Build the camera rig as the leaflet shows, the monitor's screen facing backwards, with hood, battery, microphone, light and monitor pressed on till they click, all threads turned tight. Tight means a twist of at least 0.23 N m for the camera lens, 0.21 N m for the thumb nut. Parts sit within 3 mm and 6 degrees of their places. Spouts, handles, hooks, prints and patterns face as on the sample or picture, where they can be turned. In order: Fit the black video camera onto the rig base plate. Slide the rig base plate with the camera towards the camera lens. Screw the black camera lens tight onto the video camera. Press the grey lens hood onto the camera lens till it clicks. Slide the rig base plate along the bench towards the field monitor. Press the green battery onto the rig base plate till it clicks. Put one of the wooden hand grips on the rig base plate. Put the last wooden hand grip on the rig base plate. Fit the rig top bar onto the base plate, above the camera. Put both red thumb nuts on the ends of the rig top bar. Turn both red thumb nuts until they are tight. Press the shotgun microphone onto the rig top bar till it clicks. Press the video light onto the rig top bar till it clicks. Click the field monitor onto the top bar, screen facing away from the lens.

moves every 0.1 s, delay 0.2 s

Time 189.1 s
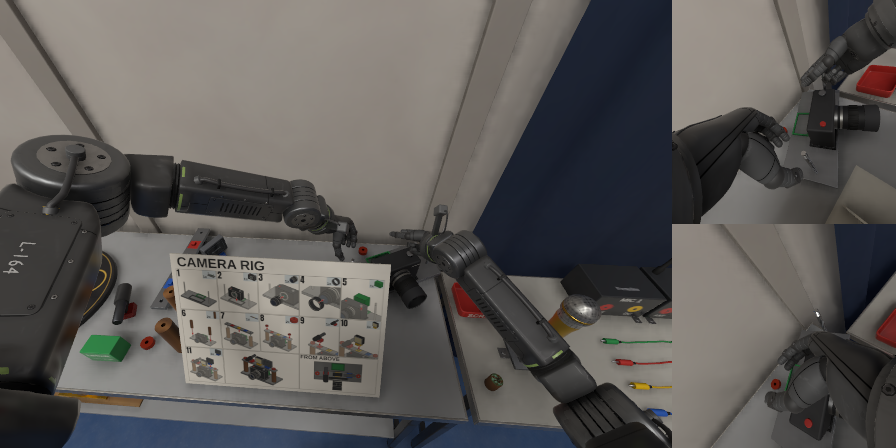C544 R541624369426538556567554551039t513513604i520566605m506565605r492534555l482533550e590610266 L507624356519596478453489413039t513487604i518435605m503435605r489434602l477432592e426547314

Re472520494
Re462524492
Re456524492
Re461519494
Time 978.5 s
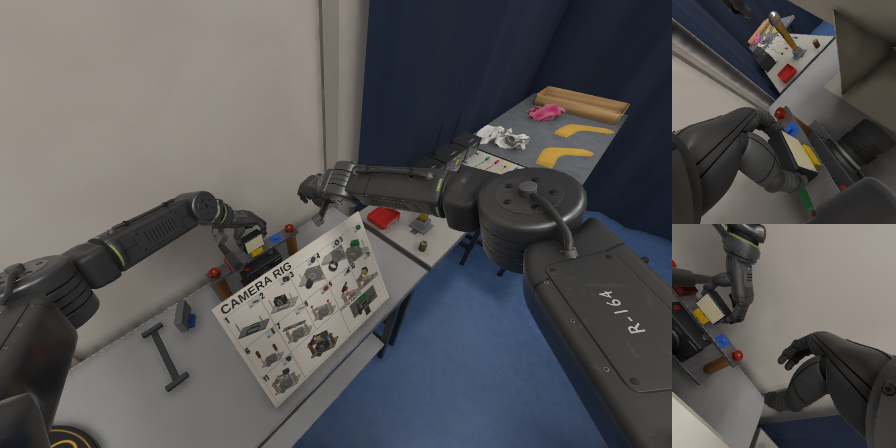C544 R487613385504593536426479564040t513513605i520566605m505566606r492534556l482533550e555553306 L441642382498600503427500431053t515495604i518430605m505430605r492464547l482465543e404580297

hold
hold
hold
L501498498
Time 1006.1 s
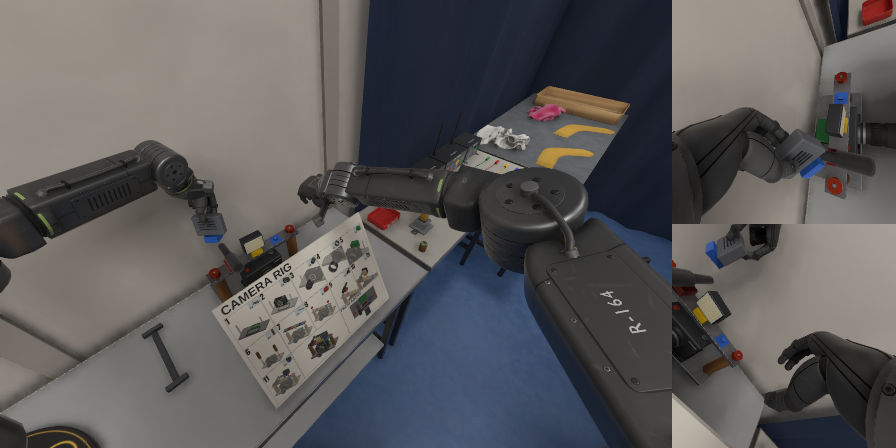C544 R487613385504593536426479563040t513513605i520566605m505566606r492534556l482533550e555553306 L421617375497597477499477403015t512476604i520449605m505448605r491464547l481464543e393558293

hold
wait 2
B503495503
B508487507
B514478513
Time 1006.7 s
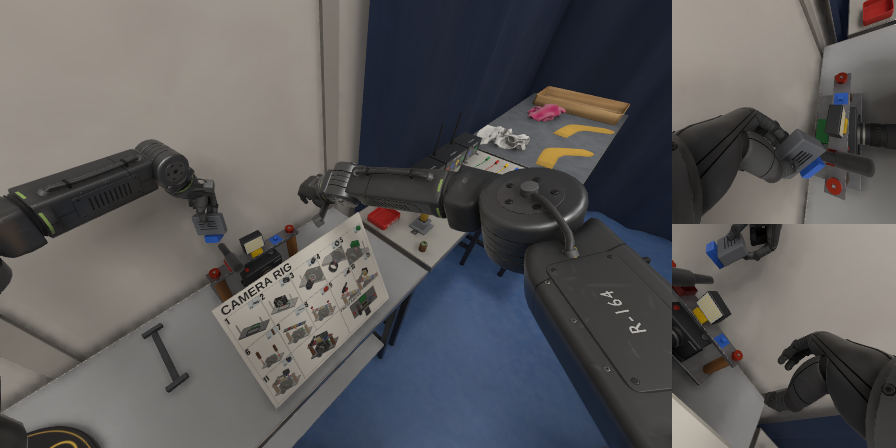C544 R487613385504593536426479563040t513513605i520566605m505566606r492534556l482533550e556553306 L422617375497597477499476403015t512476604i520449605m505448605r491464547l481464543e394558293

L505499501 B519470518
B524463522
B529456525
B533451529
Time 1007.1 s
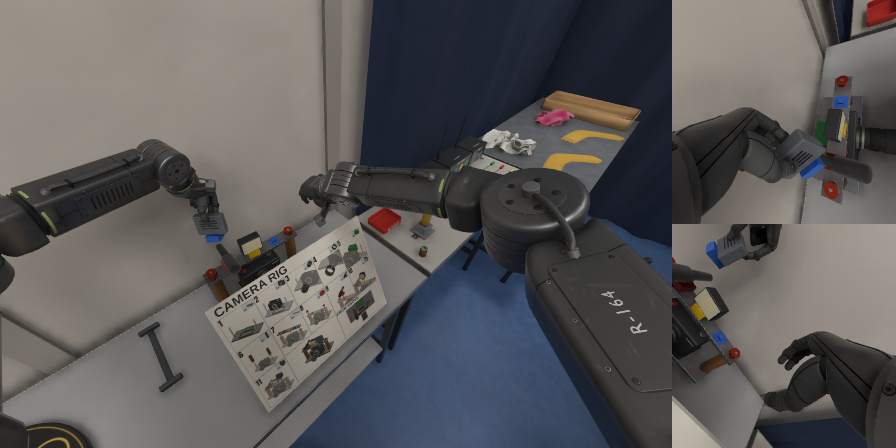C544 R488613385504593536426479564040t513513605i520566605m505566606r492534556l482533550e559553308 L422617376497597477499476403015t512476604i520449605m505448605r491464547l481464543e397559294

L500499498 B535447532
B536445533
B537444533
B538445533
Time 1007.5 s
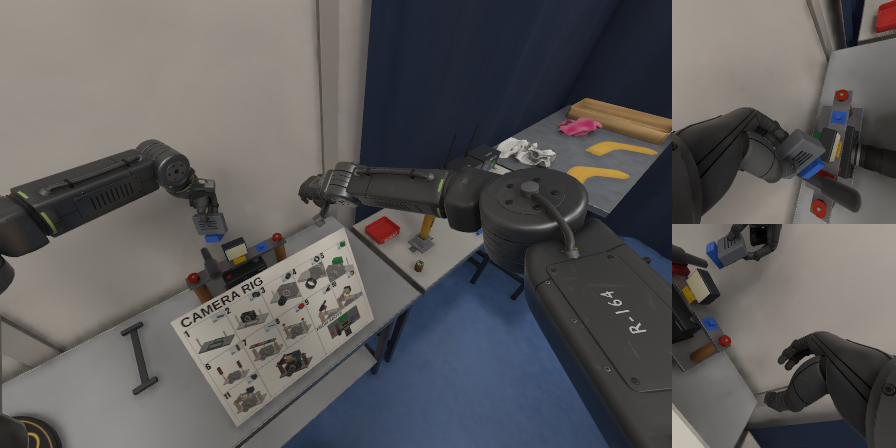C544 R487613385504593536426479563040t513513605i520566605m505566606r492534556l482533550e556553306 L422617375497597476499476403015t512476604i520449605m505448605r491464547l481464543e394559293

B536446532
B534449530
B530454528
B527460524
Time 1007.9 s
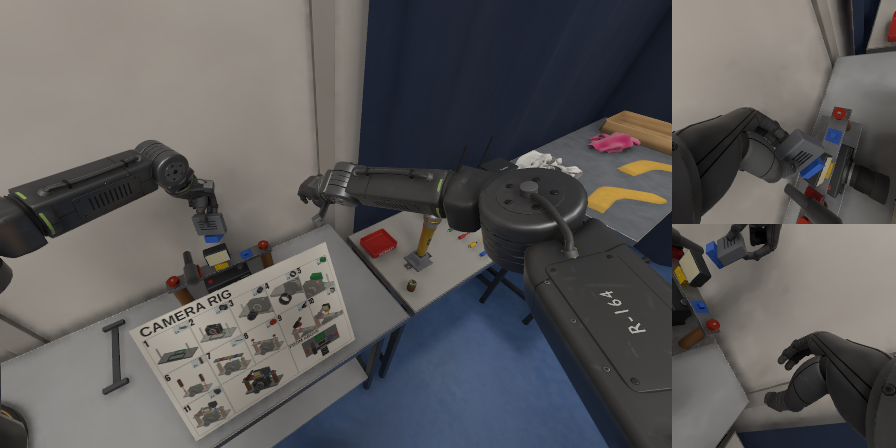C544 R487613385504593536426479563040t513513605i520566605m505566606r492534556l482533550e557553308 L421617375497597476499476403015t512476604i520449605m505448605r491464547l481464543e395559293

B522466520
B517474515
Lt504479492i498514495m500508497 B511483510
B505492505
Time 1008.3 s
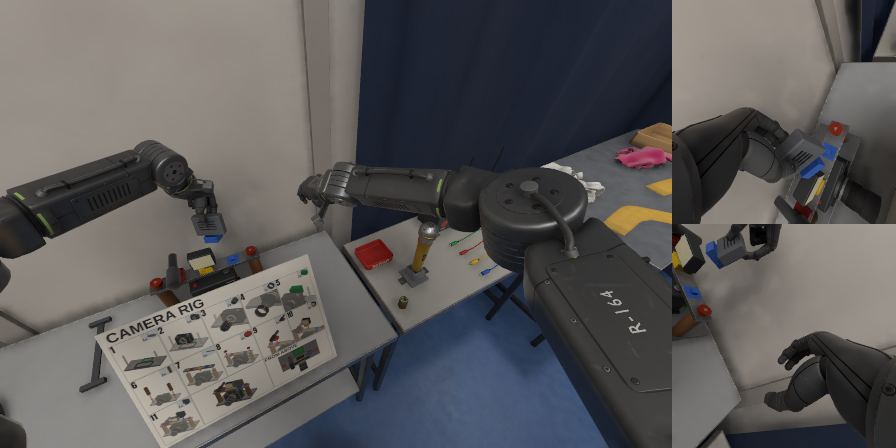C544 R487613385504593536426478563040t513513605i520566605m505566606r492534556l482533550e555553306 L421617375496597476499476403015t512476604i520449605m505448605r491464547l481464543e393558292

hold
hold
hold
hold
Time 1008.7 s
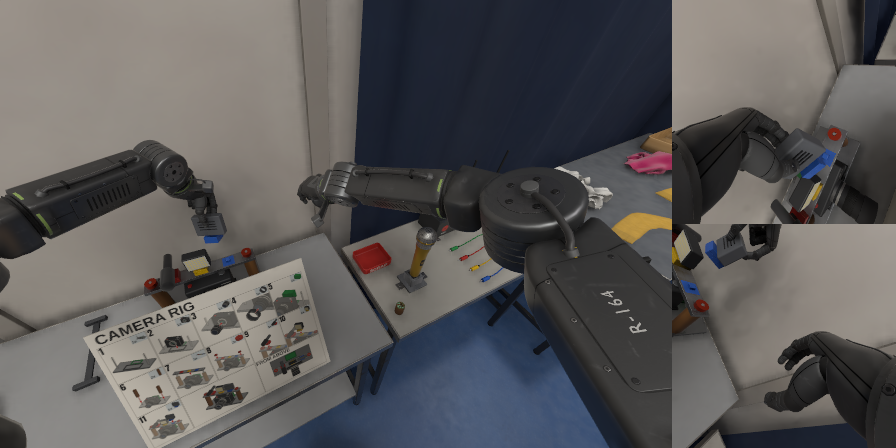C544 R487613385504593536426479563040t513513605i520566605m505566606r492534556l482533550e555553305 L421617375497597477499476403015t513476604i520449606m505448605r491464547l481464543e392558292

hold
hold
hold
hold
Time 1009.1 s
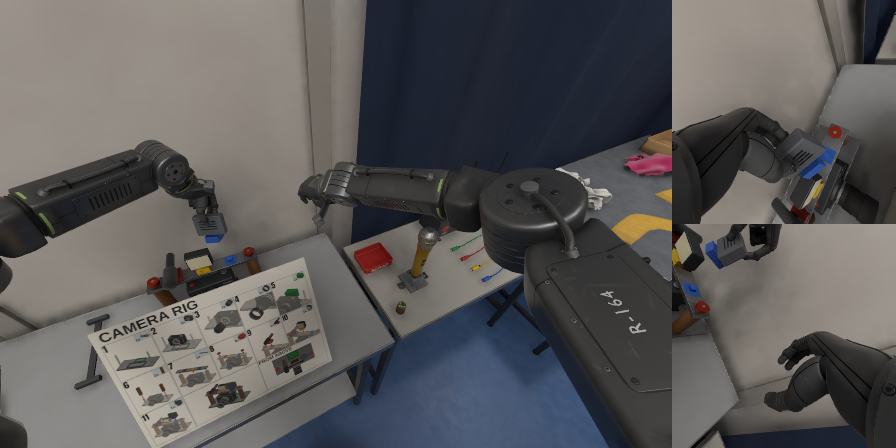C544 R487613385504593536426479563040t513513605i520566605m505566606r492534556l482533550e556553306 L421617375497597476499476403015t513476604i520449606m505448605r491464547l481464543e393558293

L503502498502497501500
L507506498504493502500
L512511498506488503500
L514514498508485504500
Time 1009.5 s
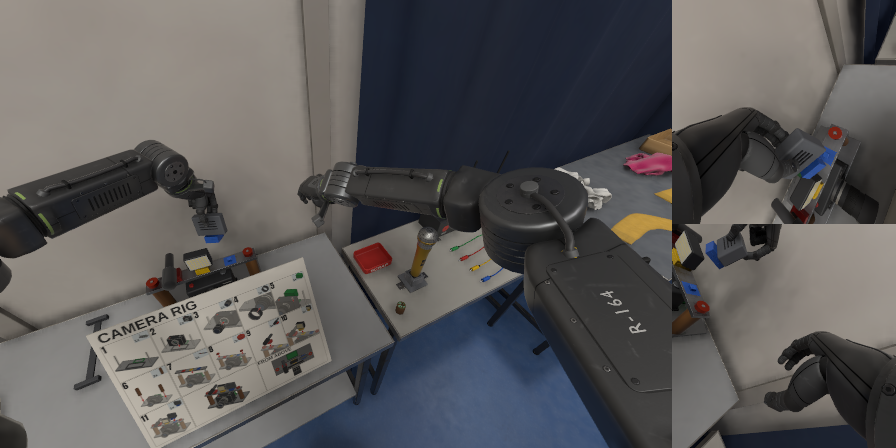C544 R487613385504593536426479563040t513513605i520566605m505566606r492534556l482533550e556553306 L422617375497597477501477403015t513476604i520449606m505448605r491464547l481464543e394559293

L515514498510483505500
L513513498510482505500
L511510498511482505500
L508506498510483505500
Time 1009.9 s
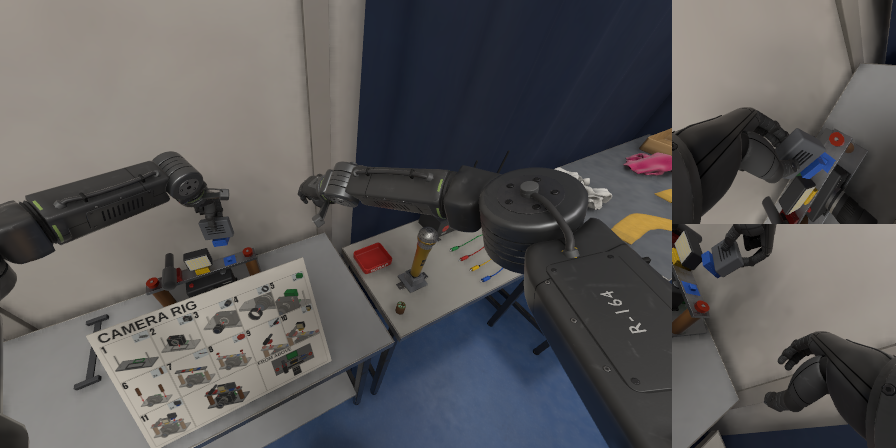C544 R487613385504593536426479563040t513513605i520566605m505566606r492534556l482533550e555553306 L426623375495599486520487403015t513476604i520449606m505448605r491464547l481464543e394561294

L505507497509484506500
L503510496507486505500t502479493i498514494
L500519496506489504500
L498527496504492503500
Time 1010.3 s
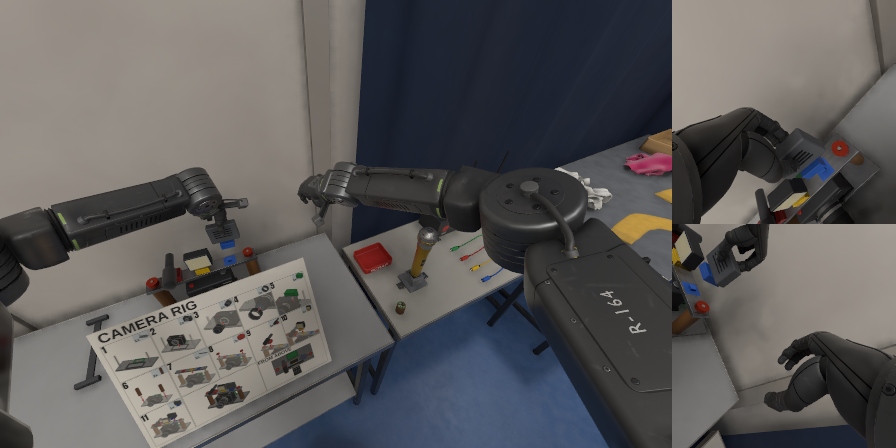C544 R487613385504593536426479563040t513513605i520566605m505566606r492534556l482533550e555553306 L427626375491599495538499407015t513476604i520449606m505448605r491464547l481464543e396563295

L496529495e507510505
L496525496e506509504
L498517497
L499510497
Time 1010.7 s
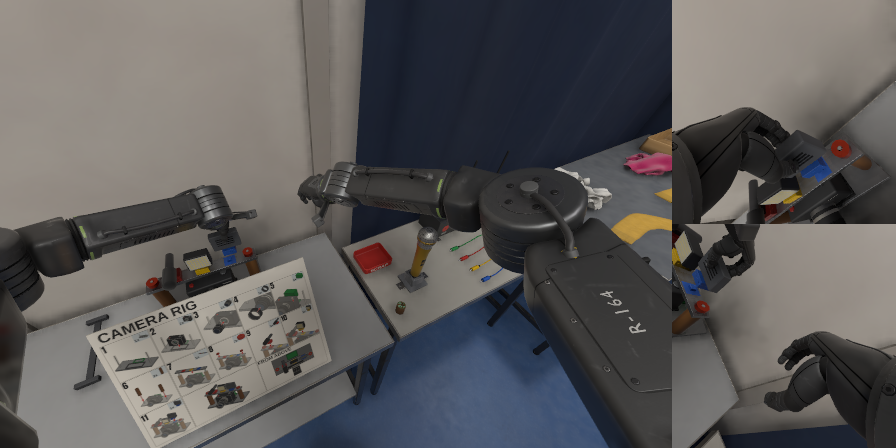C544 R487613385504593536426479563040t513513605i520566605m505566606r492534556l482533550e555553306 L426633374489599497544503410015t512476604i521450605m506448605r491464547l481464543e397566296

hold
Lt505478492
hold
hold
